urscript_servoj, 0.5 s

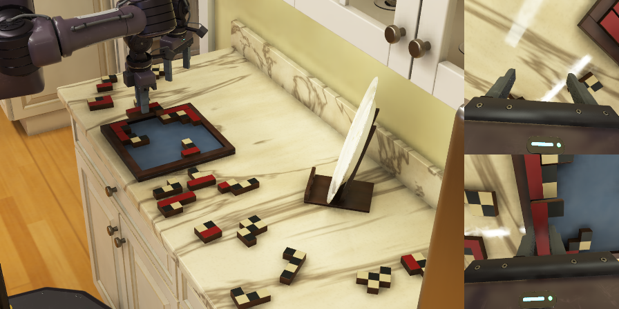R joints 95 0 -111 91 -69 4 -6, 404 64 71, 0 0 -100, 12 -99 0, 22. L joints 101 31 -123 79 -65 14 -93, 558 220 79, 0 0 -100, -79 -62 0, 86. Torso joints 855. Base. Camera -31 -1681 1096, 31 77 -55, 93 -37 0
servoj([1.6613, -0.0029, -1.9320, 1.5897, -1.2058, 0.0780, -0.0972]) # right
rq_move(204) # right
servoj([1.7634, 0.5462, -2.1433, 1.3858, -1.1326, 0.2428, -1.6301]) # left
rq_move(56) # left
set_torso([0.855])
set_base([0.000, 0.000, 0.0000])

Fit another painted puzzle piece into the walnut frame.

servoj([1.6382, -0.0225, -1.9393, 1.5709, -1.1994, 0.0632, -0.0888]) # right
rq_move(228) # right
servoj([1.7644, 0.5468, -2.1428, 1.3873, -1.1329, 0.2427, -1.6296]) # left
set_base([0.000, 0.000, -0.0003])
